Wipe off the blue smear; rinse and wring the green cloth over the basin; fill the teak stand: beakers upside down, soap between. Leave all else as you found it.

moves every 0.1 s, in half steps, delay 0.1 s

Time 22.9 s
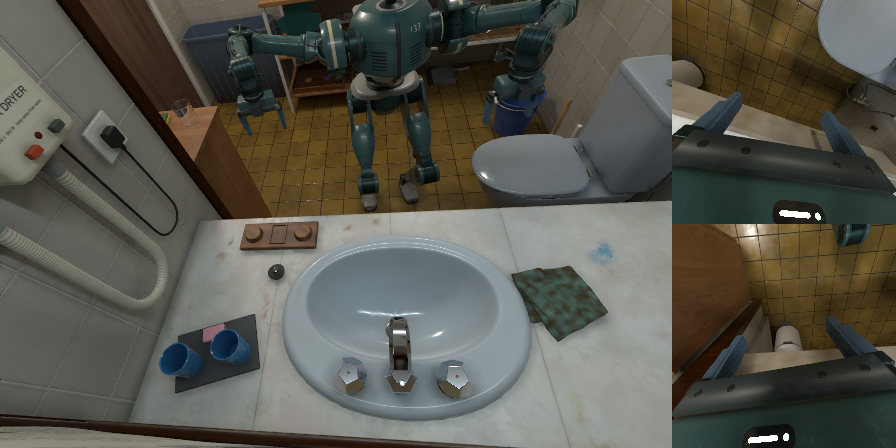C555 R416667468500600500599500511110e397625540 L602662442499600500599501511110e643619503

hold
R500496500 L500496500
R500484500e500484500 L500484500e500484500
R500468500e500466500 L500466500e500466500
R500452500e500456500 L500452500e500454500
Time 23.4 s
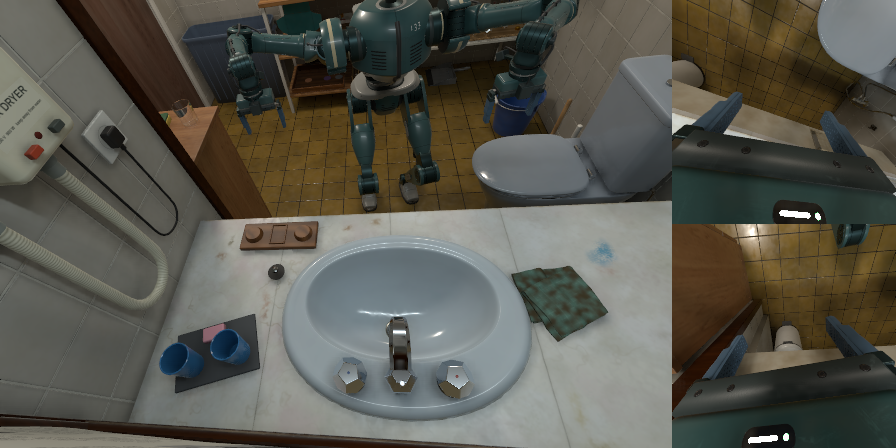C555 R416665468500600501599500511110e397624540 L602659442499600500599501511110e643618503

R500444500e499458496 L500446500e498452500
R500450500e500458498 L500450500e498454500
R500460500e500458500 L500458500e500458500
R500462500e500458500 L500462500e500460500
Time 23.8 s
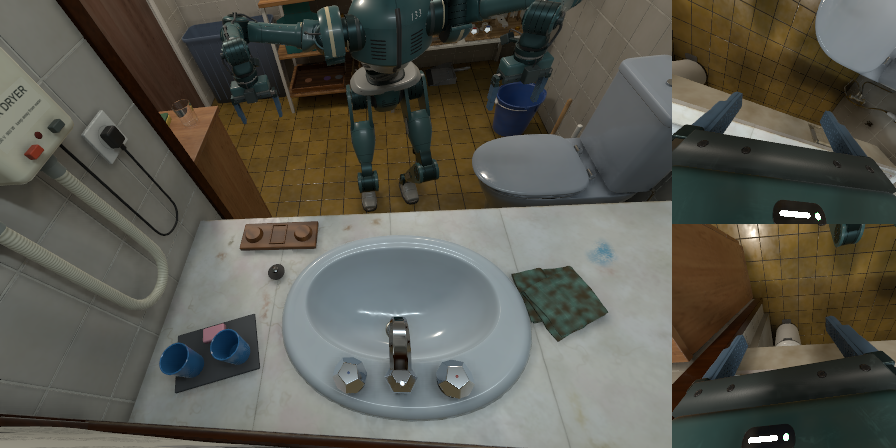C555 R416654468500600500599500511110e397615539 L602649442499600500599501511110e643609503

R500460500e500460500 L500460500e500460500
R500460500e500460500 L500460500e500462500
R500462500e500460500 L500462500e500462500
R500470500e500460502 L500472500e502464500
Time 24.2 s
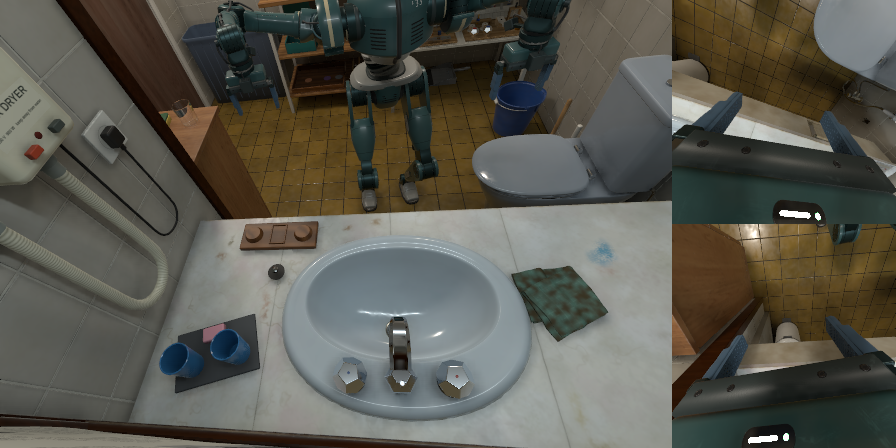C555 R416646468500600501599500511110e397606539 L602640442499600500599501511110e643600503

Re500470502 L500486500e502476500
hold
hold
hold
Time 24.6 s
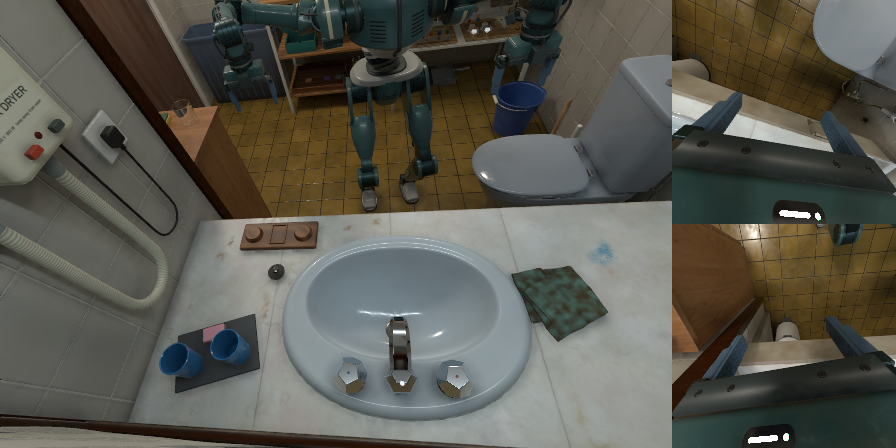C555 R416643468500600501599500511110e397600540 L602638442500600500599500511110e643595503

hold
hold
B504500499
B512499498
B523498497
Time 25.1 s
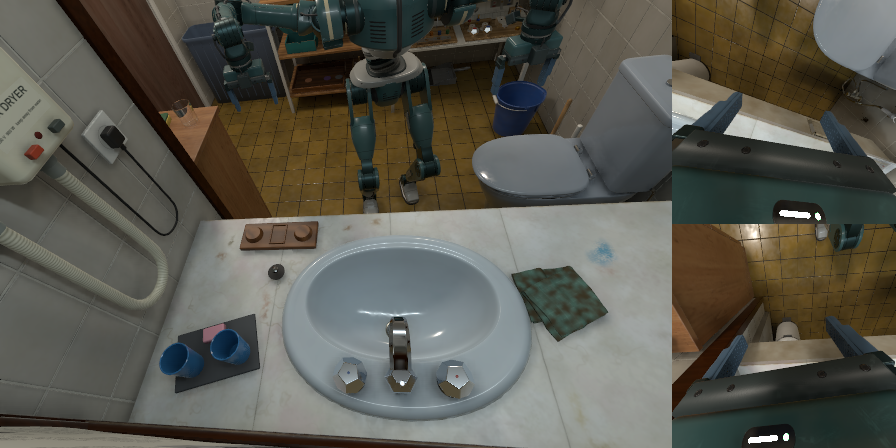C555 R416643468500600500599500510110e397600539 L602637442500600500599501510110e643595503

B533497496
B542496494
B550495493
B557495492
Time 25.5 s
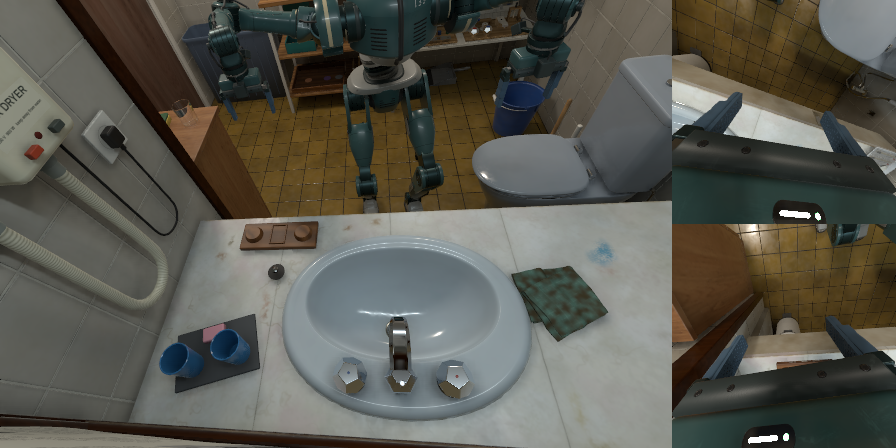C555 R415643455500600500600500509110e397600528 L600637426499600500600501509110e643595489

B563495492
B566494491
B569493490
B570493490
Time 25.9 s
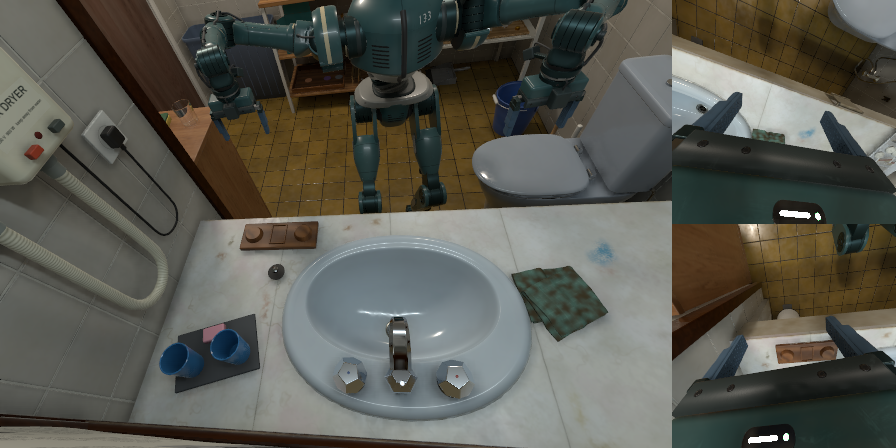C555 R413643431500600500600500507110e397600506 L598638397499600500600501507110e642595460

B571494490
B569494490
B566494491
B562494492
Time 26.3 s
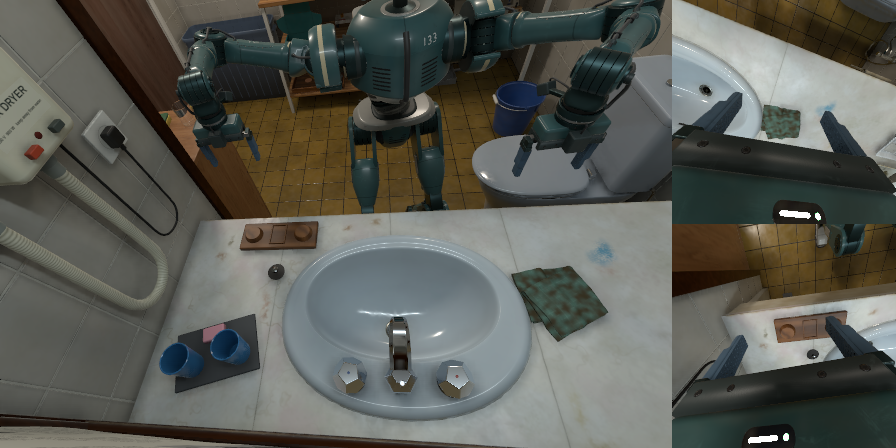C555 R410643404500600501600500504110e396600480 L593638366499600500600501504110e639595427

B556495492
B549496493
B541496494
B532497496
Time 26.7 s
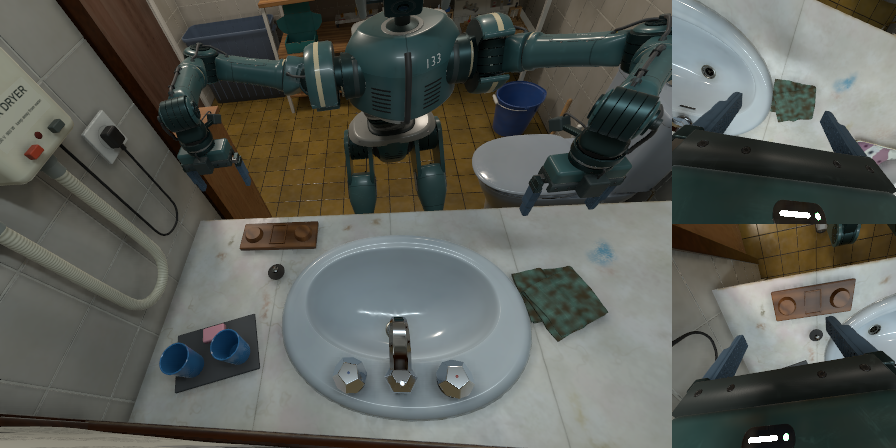C555 R407643384500600501600500502110e395600459 L589638341500600500600500501110e636595401

B522498497
B512499498
hold
hold
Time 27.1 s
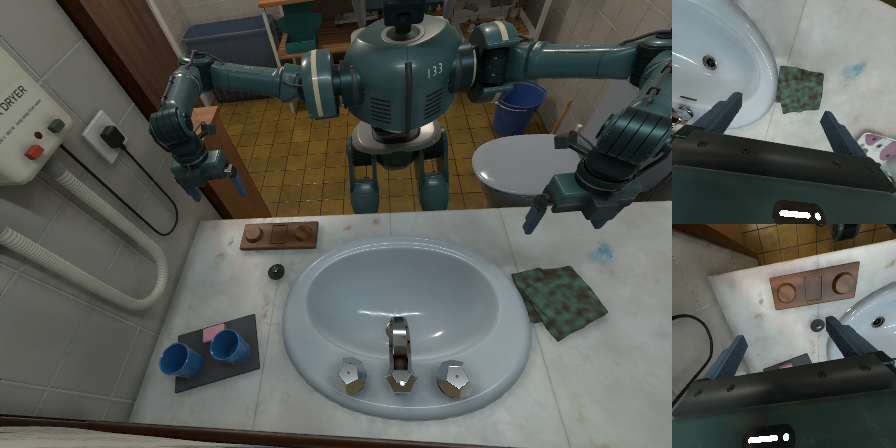C555 R406643377500600501600500501110e394600450 L588638332500600500600500501110e635595389

hold
hold
hold
hold
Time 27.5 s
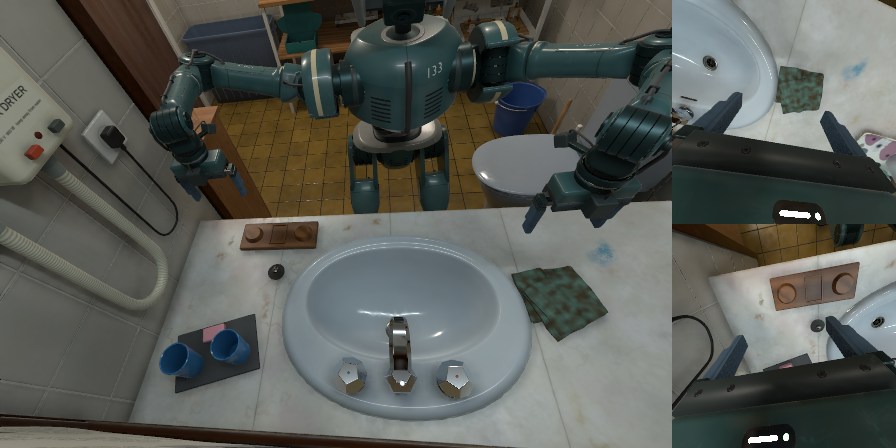C555 R406643377500600501600500501110e394600450 L588637333500600500600500501110e635595389

hold
L507514497500502500475
L517534491500506500500
L529564484500512500500
L540588476500518500500
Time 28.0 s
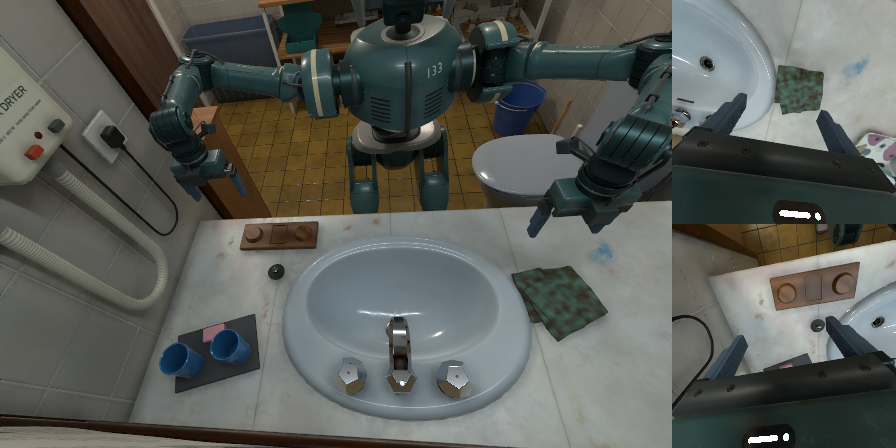C555 R406643377500600500600500501110e394600450 L590642332500600500600500498094e636597389

L550604472500520500500
L551608470500522500500e510540500
L550606472500522500500
L546598475500520498500
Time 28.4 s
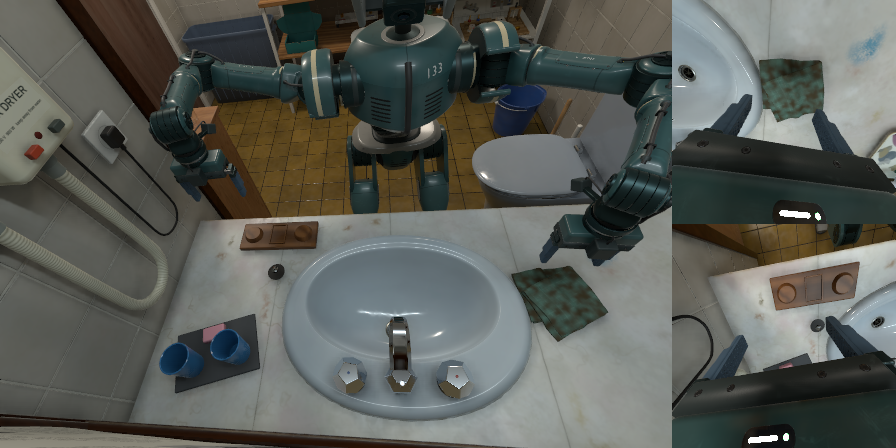C555 R406643377500600500600500501110e394600450 L600664326500600501598500483085e639606389

L535574481498514498500
L522546488498508500500
L511520494
L502508498500502500500
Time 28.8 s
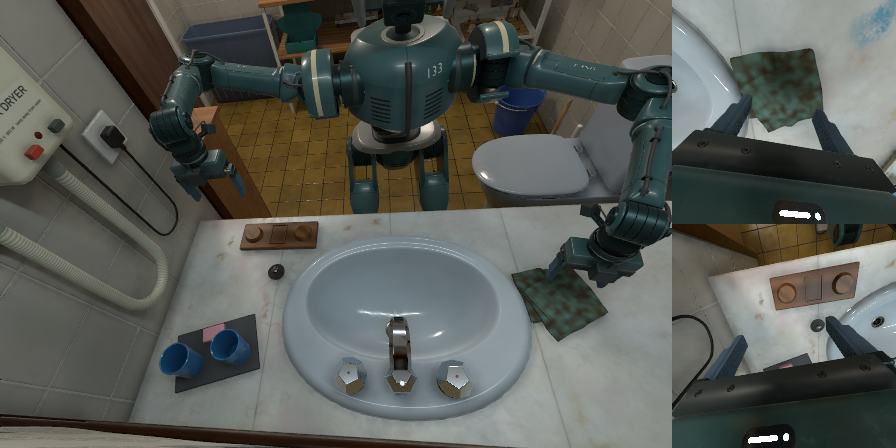C555 R406643377500600500600500501110e394600450 L606678322500600500597500474085e639613389

hold
hold
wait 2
L502514500
L502532502
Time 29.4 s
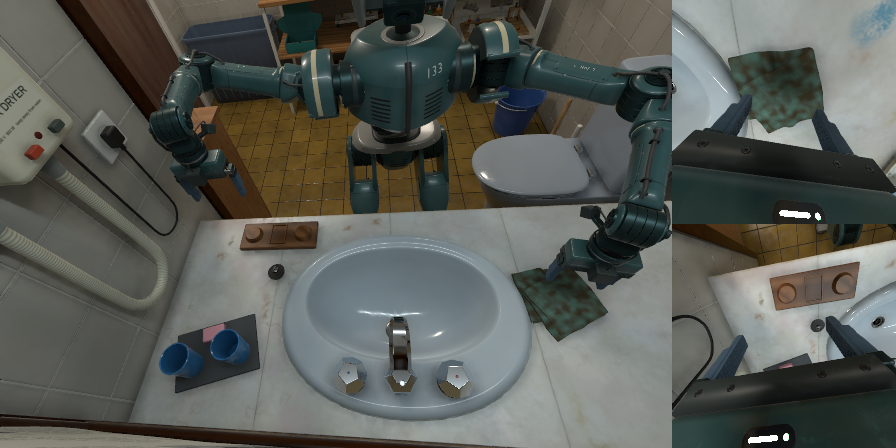C555 R406643377500600500600500501110e394600450 L606678322500600500596500473085e639613389

L504556501
L504568501e495522493
L504564499
L502548500
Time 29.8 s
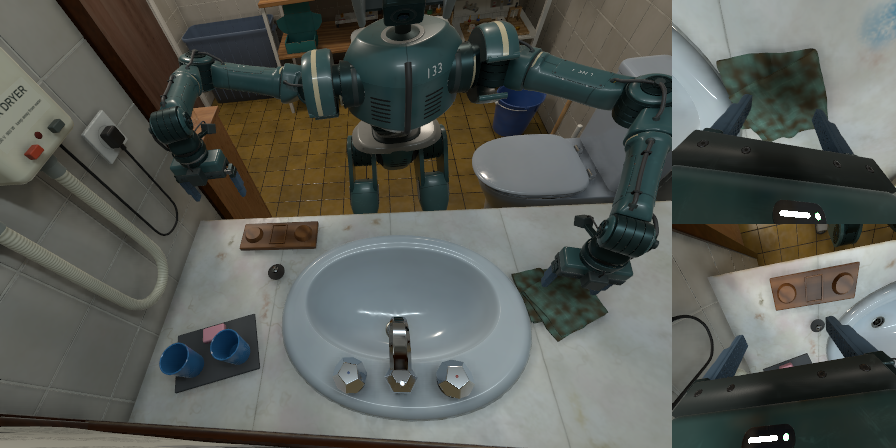C555 R406643377500600500600500501110e394600450 L607688322500600500596500474085e638617388

L502532500
L500516500
L500508500
hold
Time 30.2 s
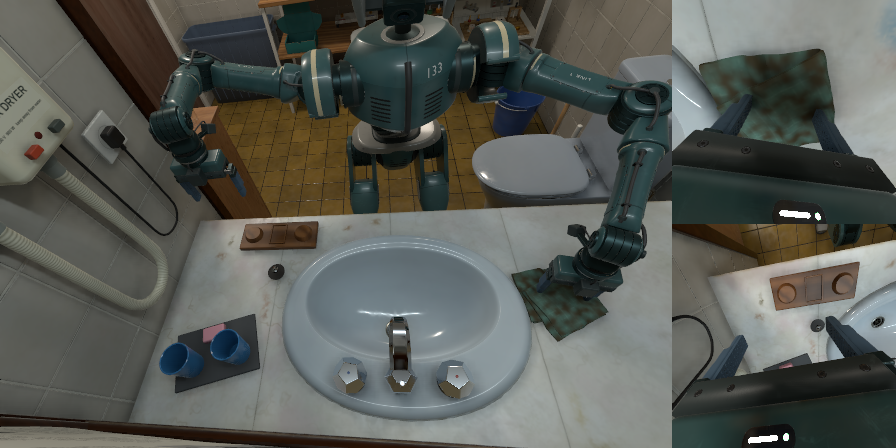C555 R406643377500600500600500501110e394600450 L607695322500600500596500473085e638620387

L500508502
hold
L500508502500500500492
L500506502
L501506504502500500490
L503506504502500500491
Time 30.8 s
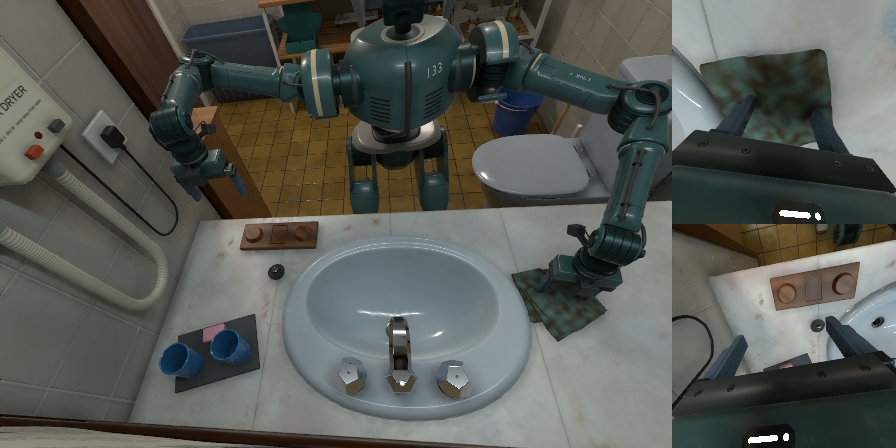C555 R406643377500600500600500501110e394600450 L607695322500600499596500473075e638620387

L503506506500500500490
L503506506500500500492
L503506506502500500490
L503506506502500500490
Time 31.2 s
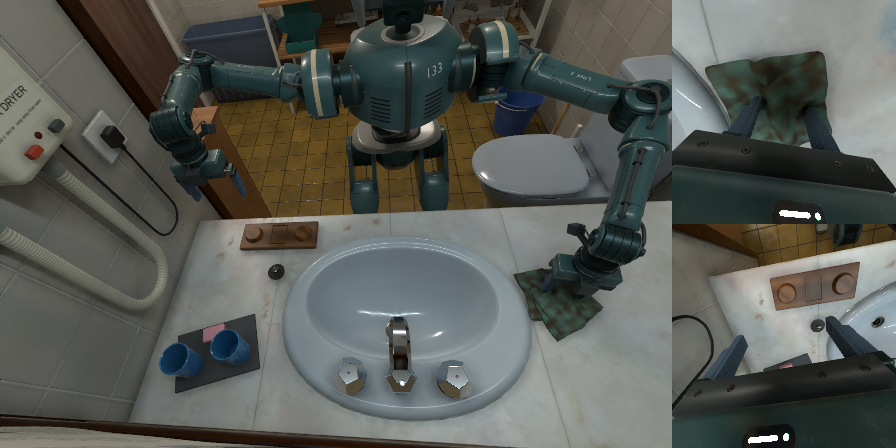C555 R406643377500600500600500501110e394600450 L608695323500600499596500473056e638620388

L501506506502500500490
L503506506
L503506506500500500490
L503506507500500500490
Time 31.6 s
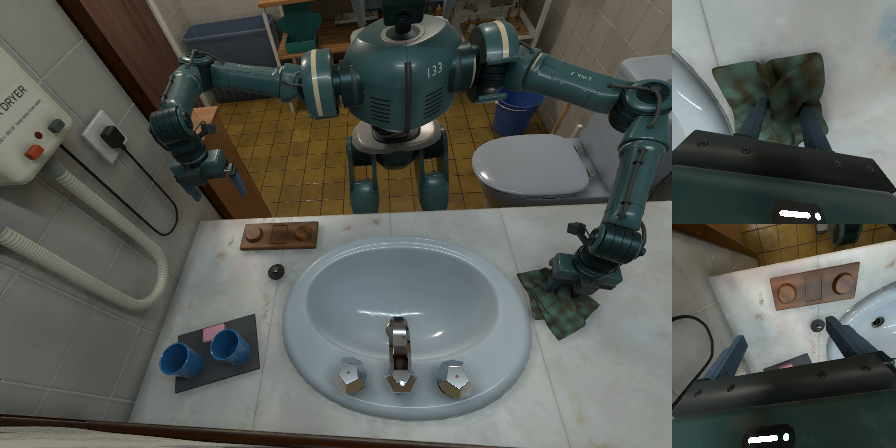C555 R406643377500600500600500501110e394600450 L608695323500600500596500473042e639620388

L501506506502500500490
L501506506502500498490
L501506506502500500490
L503506506
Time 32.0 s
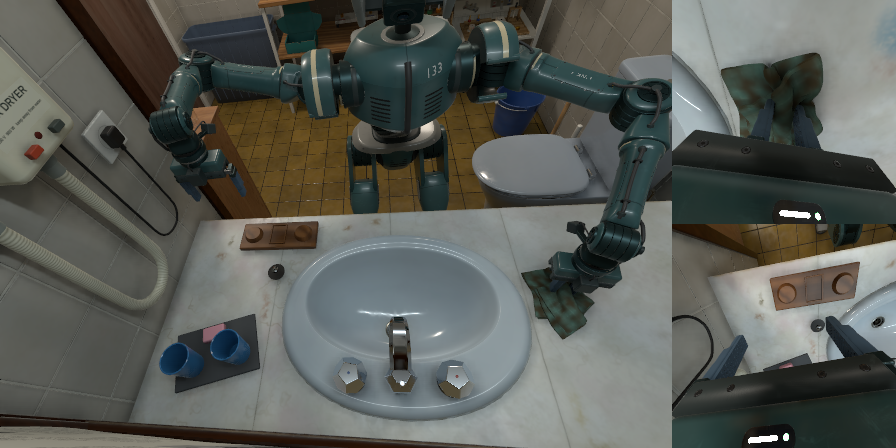C555 R406643377500600500600500501110e394600450 L608695324500600499596500473023e639620389

L503508506502498500490
L503508506
L503506507
hold
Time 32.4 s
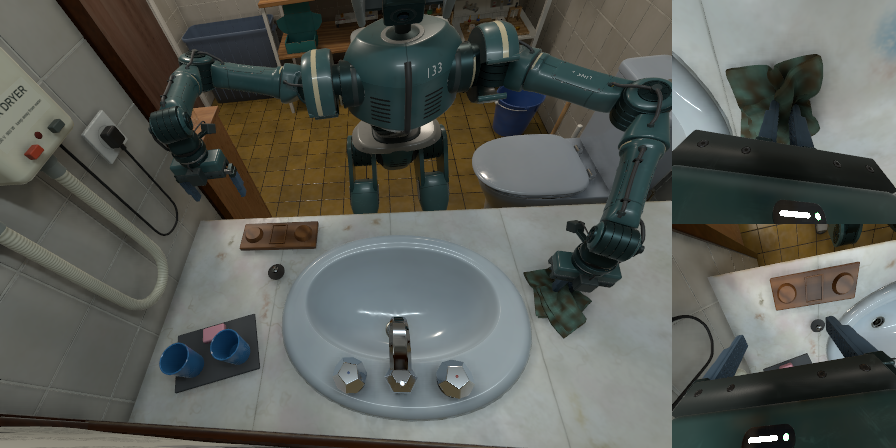C555 R405643377500600500600500501110e394600450 L608695324500600500597500474015e640620389

L503508506500500500492
hold
L503508504502500500493
L503508504502500500493
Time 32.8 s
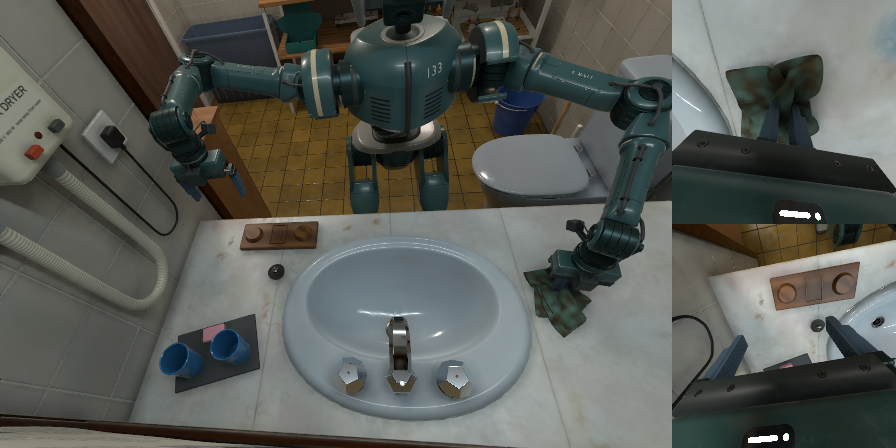C555 R406643377500600500600500501110e394600450 L608695325500600499596500474014e640620390

L503508504502500500493
hold
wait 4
L512492510
L524478518
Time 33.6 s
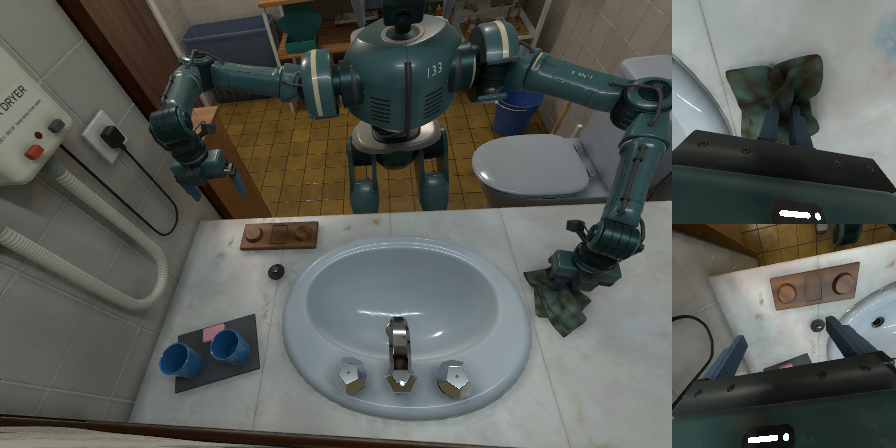C555 R405643377500600500600500501110e394600450 L608695325500600499596500473014e640620390

L543474530
L555480544
L563496549
L560512547e537498552
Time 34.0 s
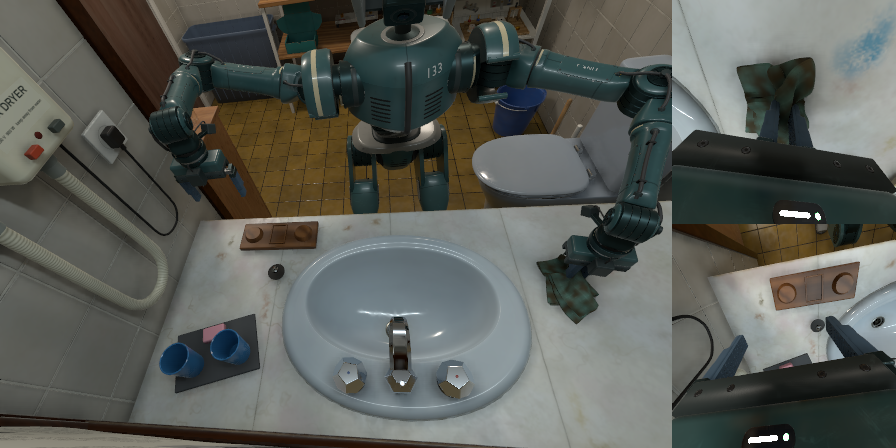C555 R406643377500600501600500501110e394600450 L618690332500600500596500474013e646618397

L550522539e526502542
L543524532e521502533
L543520532
L550512537
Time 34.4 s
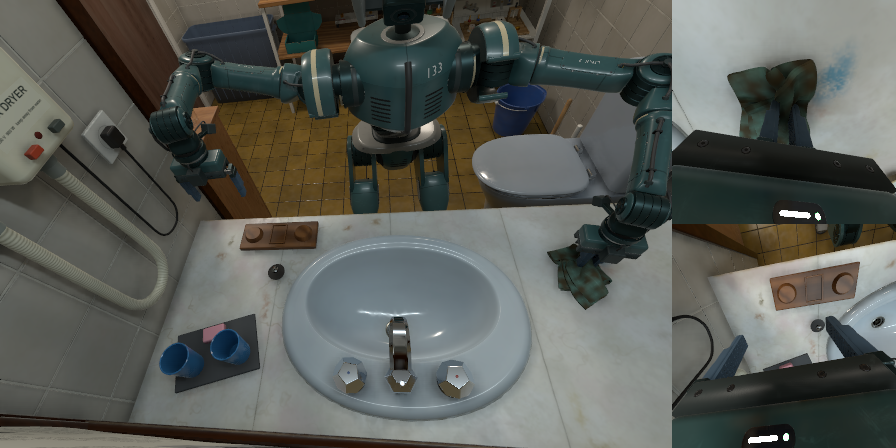C555 R405643377500600500600500501110e394600450 L628694340500600499596500473013e652618407

L557512542
L559512543
L562510545
L562510545
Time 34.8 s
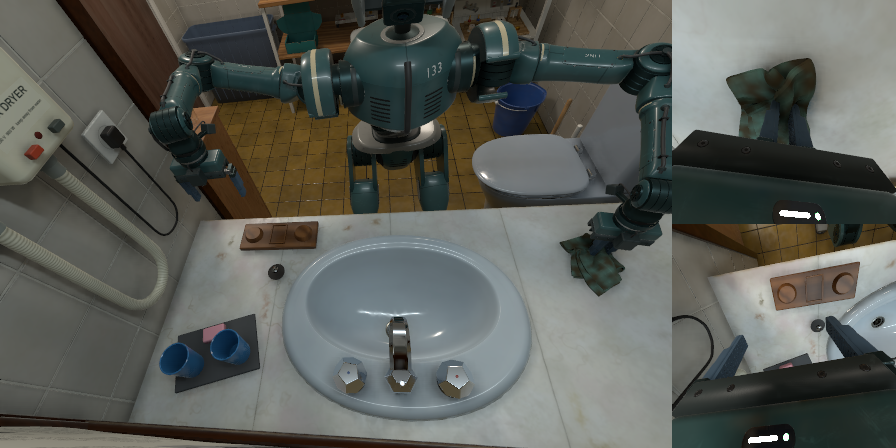C555 R405643377500600500600500501110e394600450 L639694348500600499596500473013e656619416

L559512541
L555510530
L540510505
L520510478
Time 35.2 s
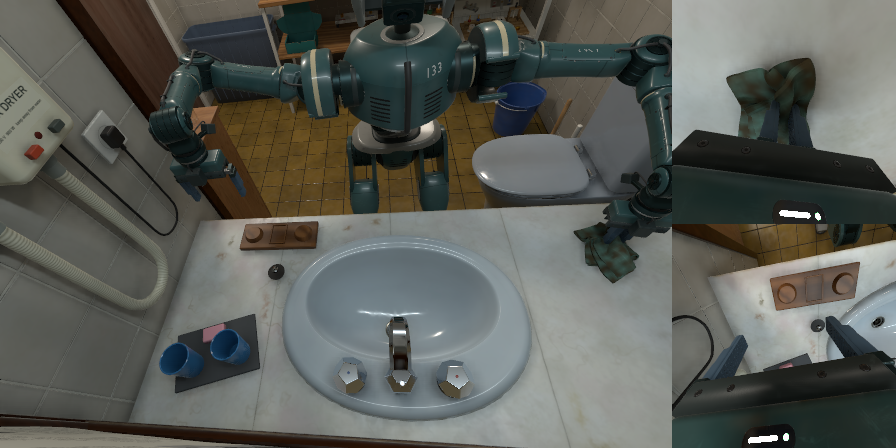C555 R405643377500600500600500501110e394600450 L650694354500600499596500473013e659619426

L488510462
L459510455
L443510456
L439508457e481496445
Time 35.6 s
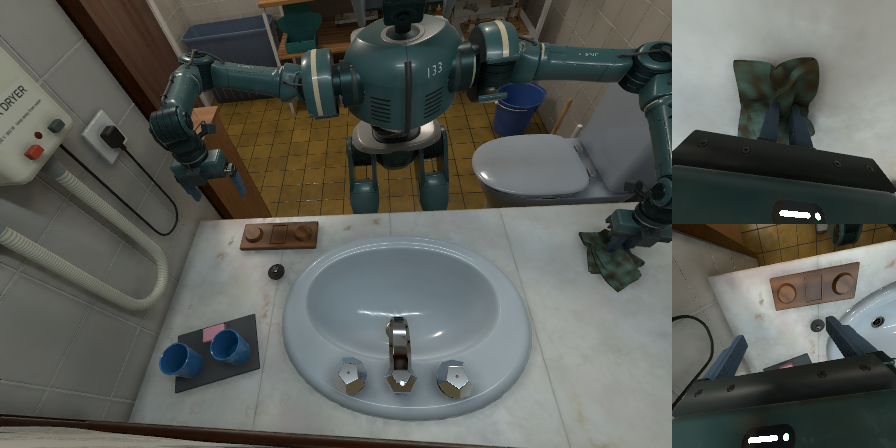C555 R406643377500600500600500501110e394600450 L646694347501600500596499474014e657619419

L439508457
L438504455
L438486455
L439462457
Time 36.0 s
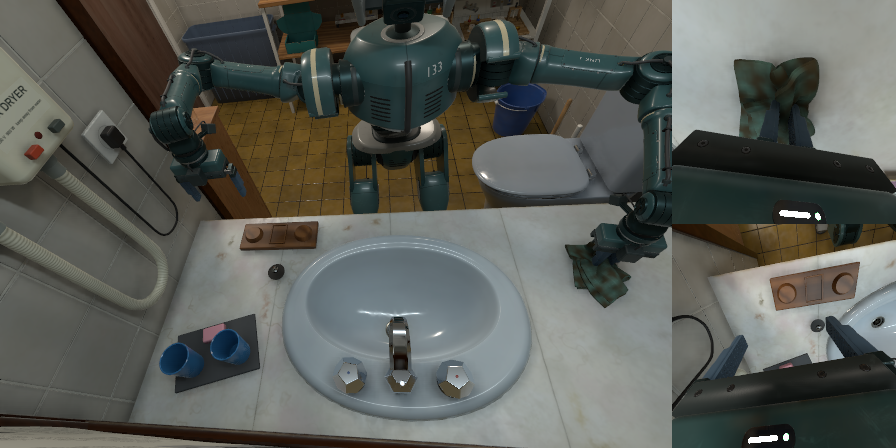C555 R406643377500600500600500501110e394600450 L634694338500600500596500474014e653619409

L441430457
L448412461e477470464
L460426471e480470471
L476452482
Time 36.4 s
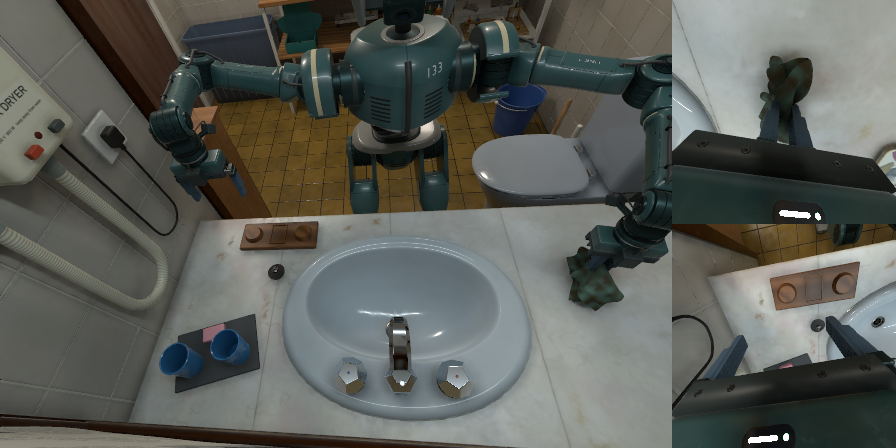C555 R406643377500600500600500501110e394600450 L623680330500600500596500473013e648615400

L488476492
hold
hold
hold
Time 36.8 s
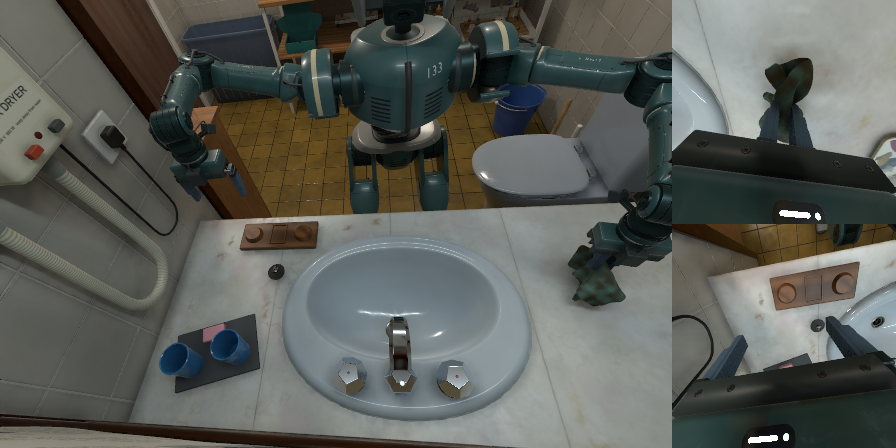C555 R406643377500600500600500501110e394600450 L621675329500600500596500474013e647612398

hold
hold
hold
hold
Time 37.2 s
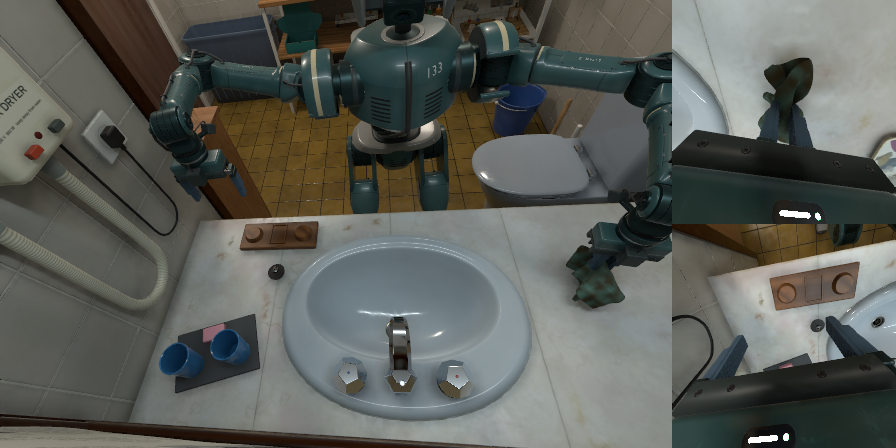C555 R406643377500600501600500501110e394600450 L621675329500600500596500473013e647612398

hold
R510504488498500500478 L490500500498500500500
R521510473494502501500 L477500498494500503500
R541518451490504500500 L457500498489502504500
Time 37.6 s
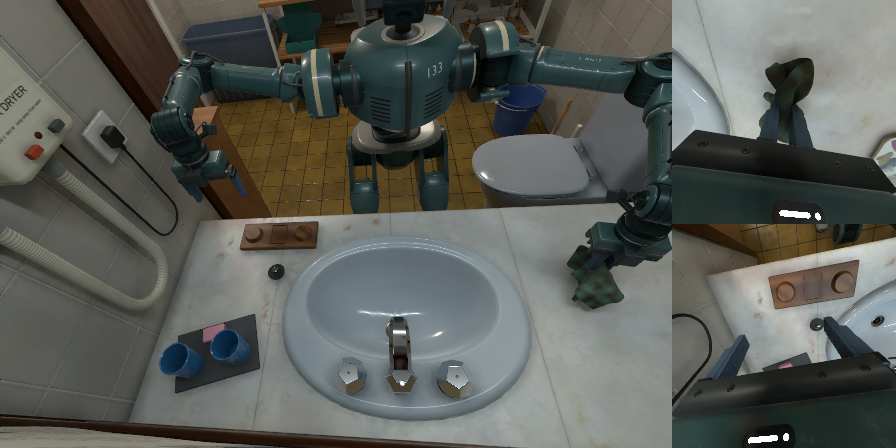C555 R407644375500600499600500501100e394601449 L619676329500600499596500473013e647612398

R556522432486506501500 L443498501485504507500
R566528418484506501500e498642384 L433498501481504508500
R570530411482508501500e519634376 L427498500481504508500
R575528406482508501500e528582393 L423498501479506508500
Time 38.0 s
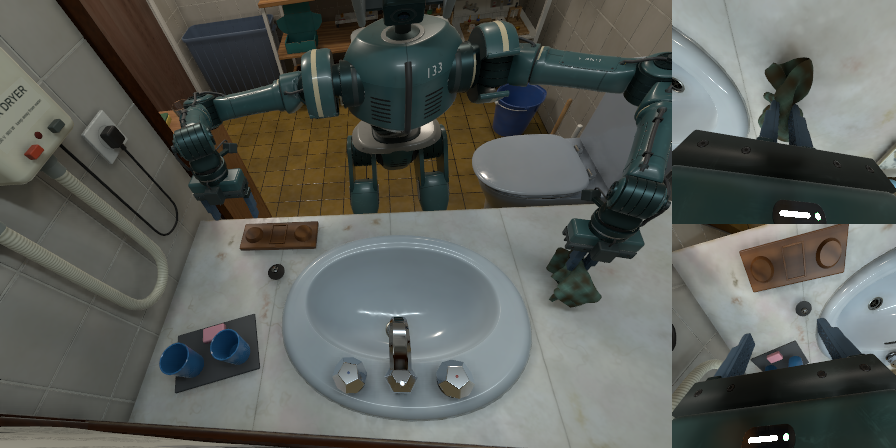C555 R419649361499599490600501496088e392620434 L607675328496599487596501471013e648613399

R580530407482508503500e529536411 L423498501480506510500
R579530405480506504500e535528416 L423498501480506510500
R577530405480506502500e541532419 L421496501480506510500
R577532405482506500500 L419496502479506508500
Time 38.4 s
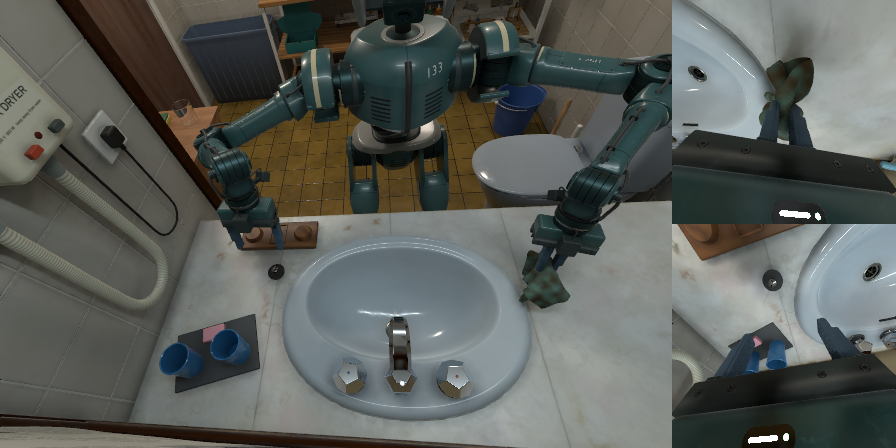C555 R435655341495597477600503491088e398632412 L591675328489596473595501468013e647613398

R577532405480506500500 L421496501479506508500e489498484
R577532405480508502500 L421496501480506510500e484500479
R577532405480508502500 L421496501480506510500e484500479
R577532405482506501500 L421496503479506508500e479504474
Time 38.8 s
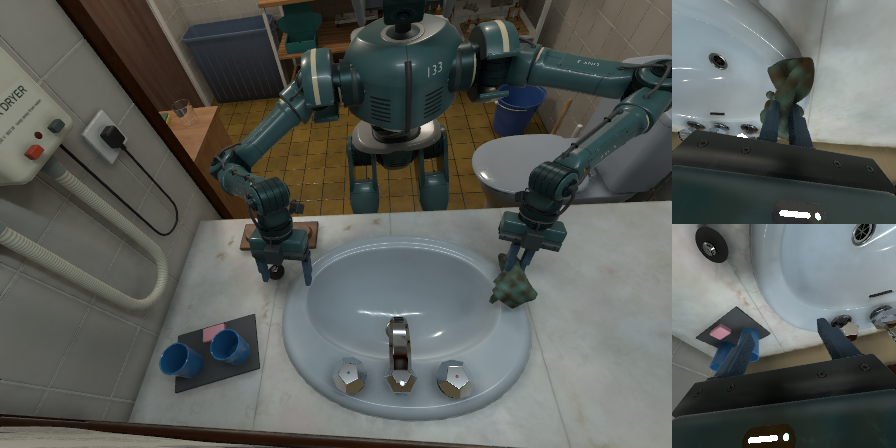C555 R451661321492593464599502485088e410639396 L574674328483590459593502464013e644613394

R575534406482506501500 L421496503479506508500
R575530406480508502500 L421494501478506510500
R576532408480506502500 L423496503477506509500
R574532410482506501500 L425496502479506508500
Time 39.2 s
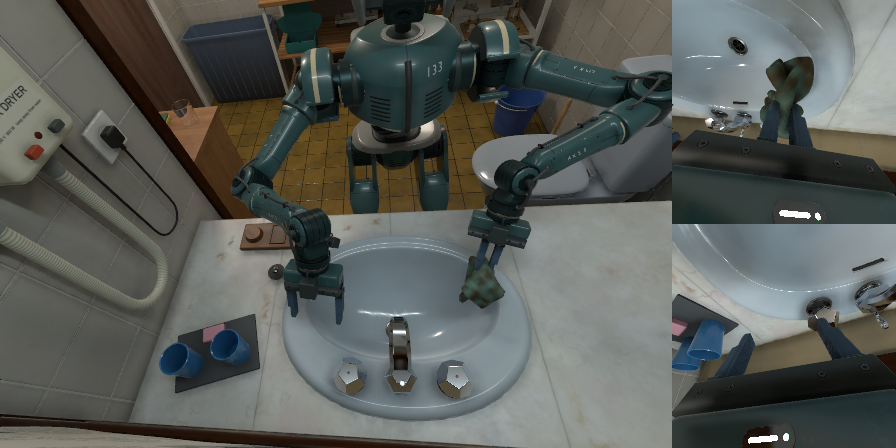C555 R467668302489587453598502479088e425643383 L558673329476581447592501461013e639615388

R567530416482506501500 L427494502481506508500
R551524435486506501500 L445496501485506507500e469510476
R532518457490502500500 L464498501491504504500
R514510477 L482496501
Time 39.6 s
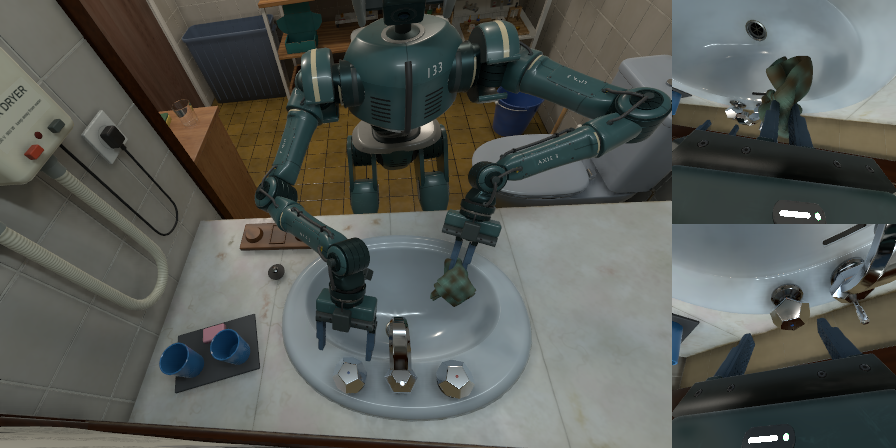C555 R480673286486582444597500475088e441645374 L545673329471573438591500458013e632619382

L492498502498502500500
hold
hold
hold
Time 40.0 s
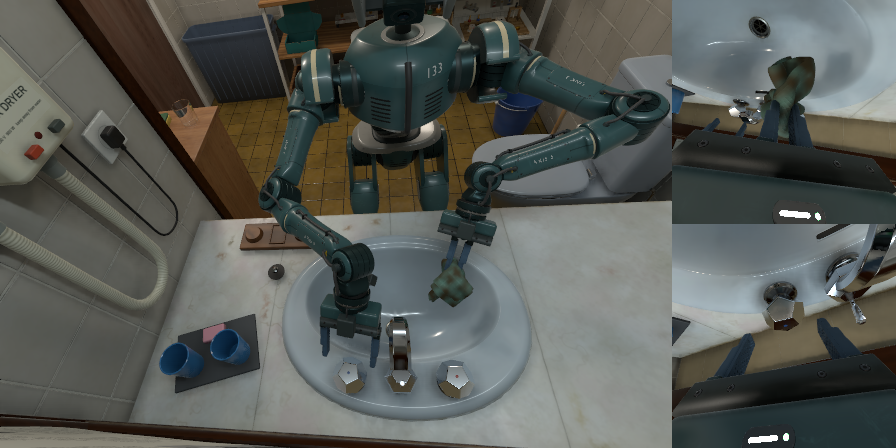C555 R481673285486581443597500476088e444645373 L543672329471572437591500458013e631619381

hold
hold
L500500500498502500500
hold
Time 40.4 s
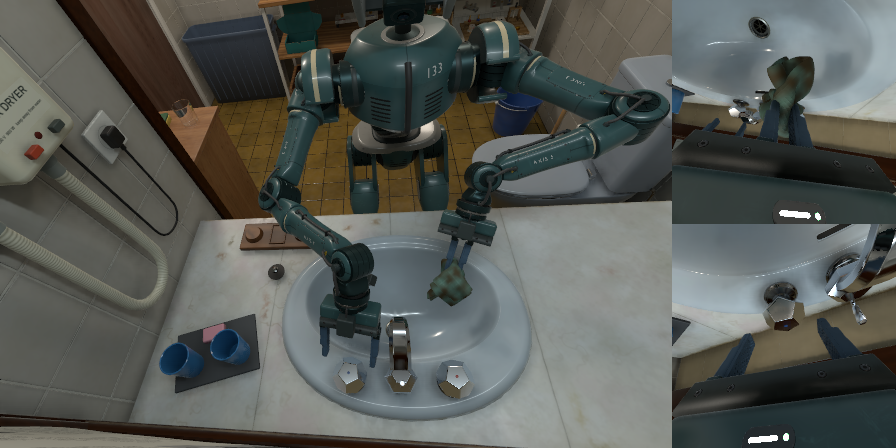C555 R481673285486581443597500476088e444645373 L543672329471572437591500458013e631619381

L500500502500502500500
hold
L500498500
hold
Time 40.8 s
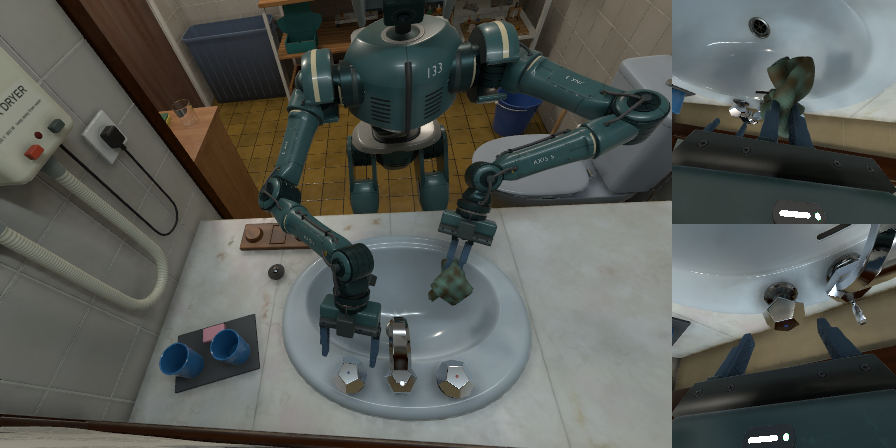C555 R481674285486581443597500476088e444645373 L543672329471572437591500458013e631619381

hold
hold
hold
hold
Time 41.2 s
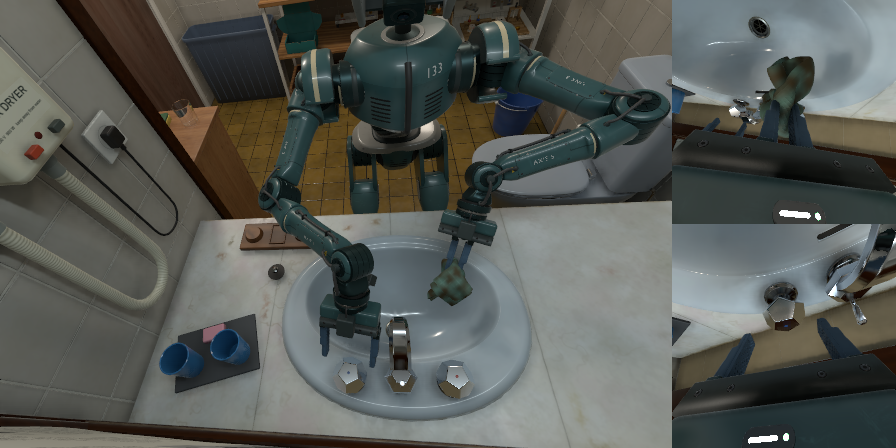C555 R481674285486581443597500476088e444645373 L543672329471572437591500458013e631619381

hold
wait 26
R500504498 L491512496
R501510494 L479526488
R500520488 L461546477
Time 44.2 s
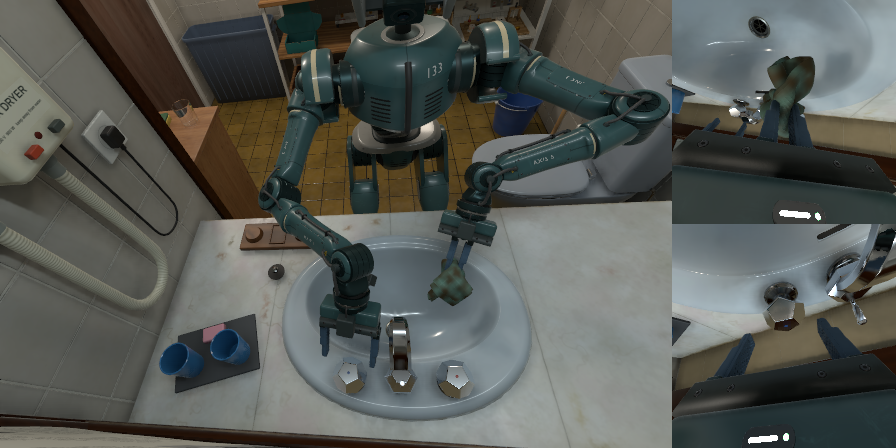C555 R481674284486581443597500476088e444645373 L543673329471572437591500458013e630620381

R499528482500498500500 L447562470
R496532480 L438570465
R496532478500498500500 L438568463e429540469
R496530478 L444556464
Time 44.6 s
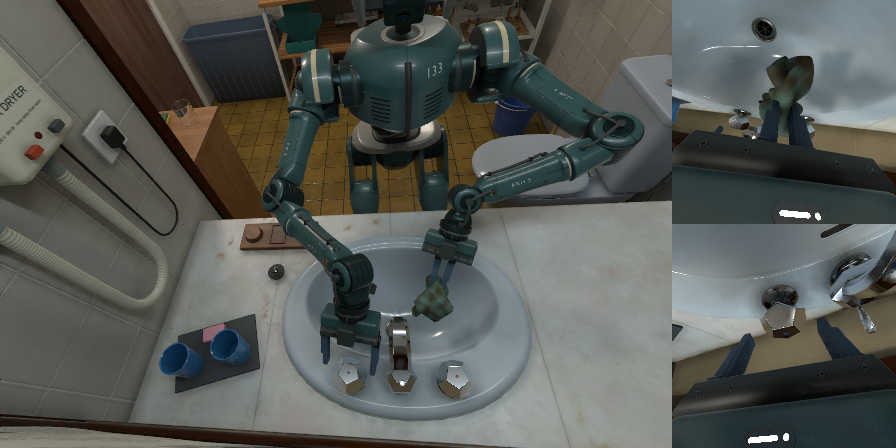C555 R481679281486581443597500477088e446647373 L533685323471572437591500458013e619628375

R496530480 L448546463
R499528482 L454536464
R497526482 L461528465
R497520484 L470518473
